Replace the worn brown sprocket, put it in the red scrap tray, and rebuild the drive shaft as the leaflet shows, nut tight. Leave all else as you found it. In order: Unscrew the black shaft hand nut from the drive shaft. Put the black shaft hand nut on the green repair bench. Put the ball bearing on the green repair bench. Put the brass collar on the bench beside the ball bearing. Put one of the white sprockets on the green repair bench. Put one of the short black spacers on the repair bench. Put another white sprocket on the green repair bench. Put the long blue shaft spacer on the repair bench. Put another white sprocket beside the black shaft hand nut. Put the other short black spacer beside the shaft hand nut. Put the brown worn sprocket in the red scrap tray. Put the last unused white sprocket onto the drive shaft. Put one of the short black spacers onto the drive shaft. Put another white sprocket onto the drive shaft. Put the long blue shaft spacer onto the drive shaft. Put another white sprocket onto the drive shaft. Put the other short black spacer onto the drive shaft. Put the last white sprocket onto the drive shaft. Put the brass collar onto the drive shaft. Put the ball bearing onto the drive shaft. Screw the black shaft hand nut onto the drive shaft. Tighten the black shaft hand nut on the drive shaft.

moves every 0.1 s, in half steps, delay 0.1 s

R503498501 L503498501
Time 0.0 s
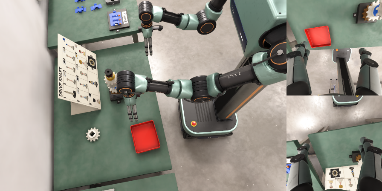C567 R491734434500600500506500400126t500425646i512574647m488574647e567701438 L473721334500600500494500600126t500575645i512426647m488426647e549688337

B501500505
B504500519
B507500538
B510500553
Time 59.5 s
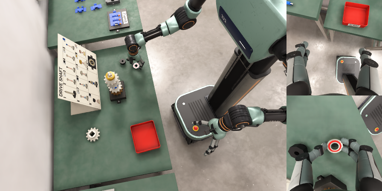C567 R468783428500600501590500457034t500474645i512525647m488526646e542702447 L552737297453587483466500594126t500575645i512426647m488426647e659688312

hold
Rt500506499i500496499m500495499
Rt500502500i500498500m500498500
R503496501t500499500i500501500m500501500
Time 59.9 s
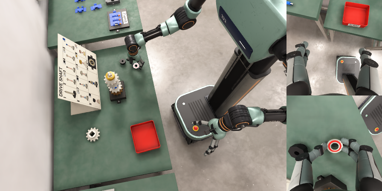C567 R468783428500600501590500457035t500474645i512525646m488526646e542702447 L552737296453587483466500594126t500575645i512426647m488426647e659688312

R503494501t500498500i500502500m500502500
R501492502t500497500i500504500m500504500
R501480502t500496500i500505500m500504500
R500462500
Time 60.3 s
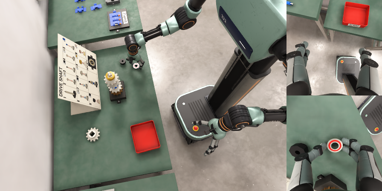C567 R468782428500600501590500457040t500471645i512527647m488529647e542702447 L552737296453587483466500594126t500575645i512426647m488426647e659688312

R497434492t500491500i500510500m500509500
R490412480498502501500t500492500m500507500
R477402465t500493500
R469406451500502500500
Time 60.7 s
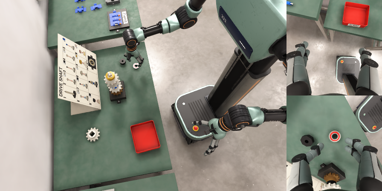C567 R467768425499600500590501456056t500463646i512536647m488536647e543702449 L552737297453587483466500594126t500575645i512426647m488426647e659688312

R463408443
R463406438500502500500m500501500
R464406440
R465410442499502498500
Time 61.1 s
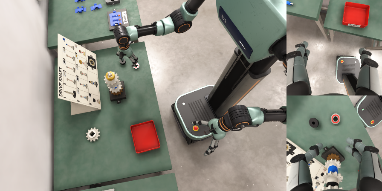C567 R459748413499600500589501455059t500461646i512538647m488537647e535699440 L552737296453587483466500594126t500575645i512426647m488426647e659688312

R463408443499504498500
R462408441
R463412443
R464414440500502500500
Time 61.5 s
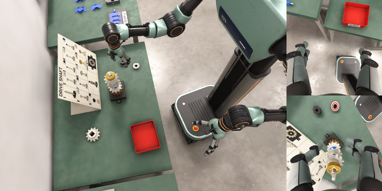C567 R451730401500600500588500453060t500461646i512538647m488538647e525692428 L552737296453587483466500594126t500575645i512426647m488426647e659688312

R461430437
R461456440501502502500
R465480446
R472498454
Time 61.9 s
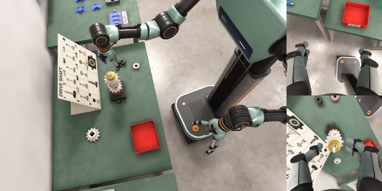C567 R443717388500600500588500452060t500461646i512538647m488538647e515681417 L552737296453587483466500594126t500575645i512426647m488426647e659688312

R480524470
R490544485t500504500i500496500m500496500
R498554497498502501500t500512500i500488500m500488500
R501552502t500504500i500497500m500497500
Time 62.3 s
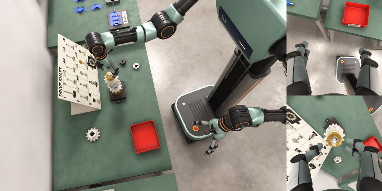C567 R439724382500600500588500452057t500463646i512537647m488536647e512675412 L552737296453587483466500594126t500575645i512426647m488426647e659688312

R502540503t500502500i500498500m500498500
R502524503t500502500i500499500m500499500
Rt500506499i500495499m500495499
R501502502t500510498i500492499m500492499
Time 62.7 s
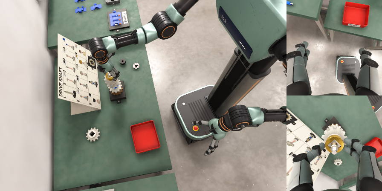C567 R439731382500600500587500451047t500468646i512532647m488532647e512677413 L552737296453587483466500594126t500575645i512426647m488426647e659688312

Rt500511497i500491498m500491498
Ri500493499
Rt500511498i500493499
hold
R503494501
R503480501
R503462501
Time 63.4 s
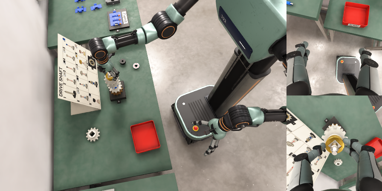C567 R439731382500600500587500451043t500470645i512529647m488530646e512677413 L552737296453587483466500594126t500575645i512426647m488426647e659688312

R503440501
R504428502
R511436510
R524456518
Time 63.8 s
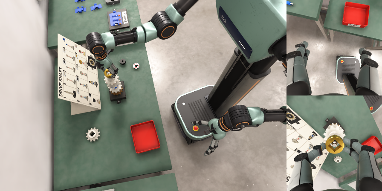C567 R439721382499600500587501451043t500470646i512529647m488530646e512676413 L552737296453587483466500594126t500575645i512426647m488426647e659688312

R536478527
R543496534
R552522540
R555544541501502497500
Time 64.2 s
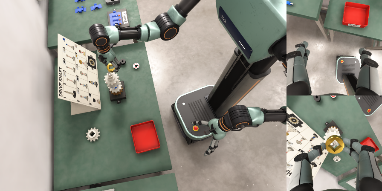C567 R445716387499600500587501451043t500470646i512529647m488530646e516682415 L552737296453587483466500594126t500575645i512426647m488426647e659688312

R552564540
R551580538500502500500
R548588538500502500500
R551590538
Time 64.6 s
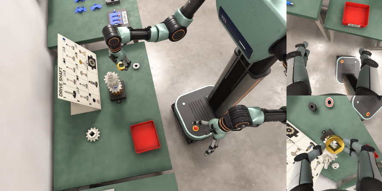C567 R456728395500600500587500450043t500470646i512529647m488530646e527693422 L552737296453587483466500594126t500575645i512426647m488426647e659688312

R550586537500502500500
R550586537
R550588537500502500500
R550590537500502500500
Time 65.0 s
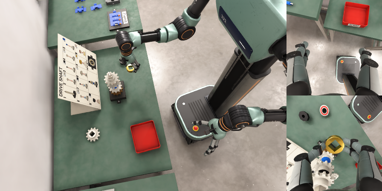C567 R466747402500600500586500449042t500470646i512529647m488530646e540700430 L552737296453587483466500594126t500575645i512426647m488426647e659688312

R544588536500504500500
R540590532
R530584521
R520578513
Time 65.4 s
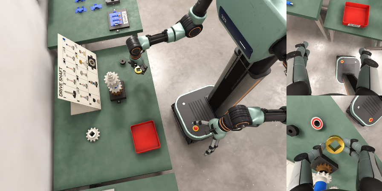C567 R475767410500600500585500447042t500470646i512529647m488530646e550704436 L552737296453587483466500594126t500575645i512426647m488426647e659688312

R509558506
R504540502
R500526500
R500514500
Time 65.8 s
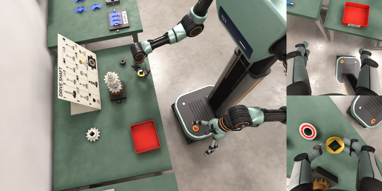C567 R477781411500600500585500447042t500470646i512529647m488530646e550704437 L552737296453587483466500594126t500575645i512426647m488426647e659688312

hold
hold
hold
hold
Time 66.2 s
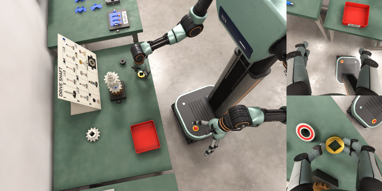C567 R477783411500600500585500447043t500470646i512529647m488530646e550704437 L552737296453587483466500594126t500575645i512426647m488426647e659688312

hold
Rt500507498i500494499m500494499
R503496501t500503500i500498500m500498500
R503494501t500499500i500501500m500501500
R501492502t500498500i500502500m500502500
R501480502t500497500i500504500m500503500
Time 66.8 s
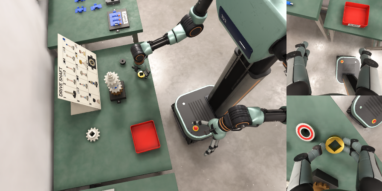C567 R477783411500600500585500447044t500469646i512530647m488531647e550704437 L552737296453587483466500594126t500575645i512426647m488426647e659688312

R500464500t500500499i500500499m500500499
R495438496497502502500t500496500i500504500m500504500
R485420491492504505500i500503500m500502500
R471414485482508509500i500503500
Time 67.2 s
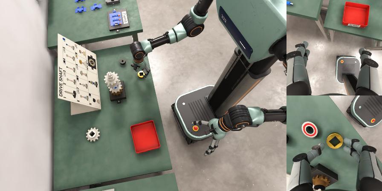C567 R477775411499600499585500447048t500467645i512532647m488532646e551705437 L552737296453587483466500594126t500575645i512426647m488426647e659688312

R459414477473510513500m500501500
R451418472468512513500
R447418470467514515500
R449420469468514516500
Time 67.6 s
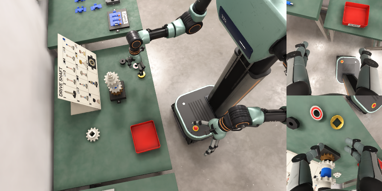C567 R468757405490598483581498441054t500464646i512535647m488535647e549704442 L552737296453587483466500594126t500575645i512426647m488426647e659688312

R448420467468514516500
R448420467468514516500
R449424469468512516500
R449438466471510514500
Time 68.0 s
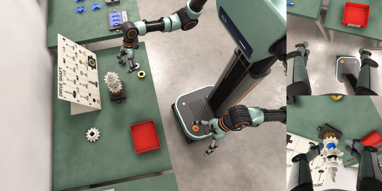C567 R457741398477590462575492434054t500464646i512535647m488535646e544702447 L552737296453587483466500594126t500575645i512426647m488426647e659688312

R450456463476510511500
R450480456485506507500
R455502453495502503500t500505500i500496500m500496500
R464510459t500508500i500493500m500493500
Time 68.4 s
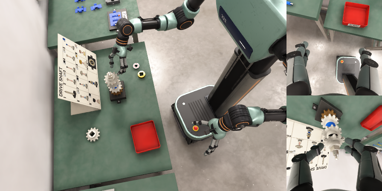C567 R446731390468580450572486432054t500464646i512535647m488535646e538700445 L552737297453587483466500594126t500575645i512426647m488426647e659688312

R474510471t500504499i500497500m500497500
R485510484t500503500i500497500m500498500
R493508490t500505500i500495500m500495500
R500504496t500505500
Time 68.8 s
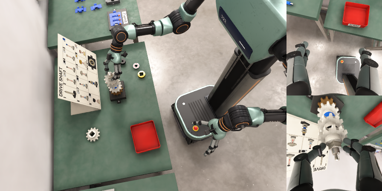C567 R439734382467580450572486432044t500470645i512531647m488531647e533698437 L552737296453587483466500594126t500575645i512426647m488426647e659688312

Rt500500499i500495500m500495500
R502500499t500502500i500498500m500499500
Rt500506499i500496499m500499500
Rt500511498i500494498m500496499
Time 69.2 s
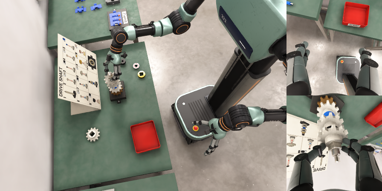C567 R439735382467580450571486431040t500470645i512528647m488526647e533698436 L552737297453587483466500594126t500575645i512426647m488426647e659688312

Rt500511497i500493498
R502496499t500511497i500492498m500495498
R502480499i500491498m500497499
R502460499t500509498
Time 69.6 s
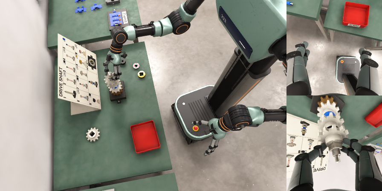C567 R439735382467580450571486431036t500472645i512529647m488522646e533698437 L552737297453587483466500594126t500575645i512426647m488426647e659688312

R502432499
R502414499
R501414502
R500430507
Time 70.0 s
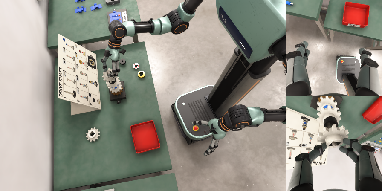C567 R439723382467580450571486431035t500473645i512530647m488520645e530697437 L552737297453587483466500594126t500575645i512426647m488426647e659688312

R495450522500504500500
R489472538500508500500
R483496554500512500500
R480514561498516501500
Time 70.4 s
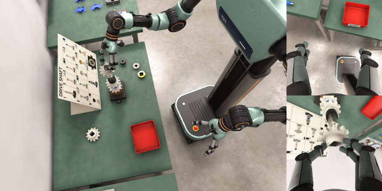C567 R437713386466580451569487429035t500473645i512530647m488520645e527695440 L552737296453587483466500594126t500575645i512426647m488426647e659688312

R483544559498518501500
R486568552500520500500
R485588550500522500500
R485594550500524500500
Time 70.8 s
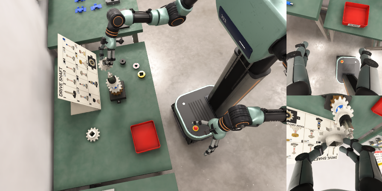C567 R433721398460580455560486421035t500473645i512530647m488520645e529696448 L552737297453587483466500594126t500575645i512426647m488426647e659688312

R487598549500524500500
R485596548501524502500
R487596549501524502500
R487598549501524502500
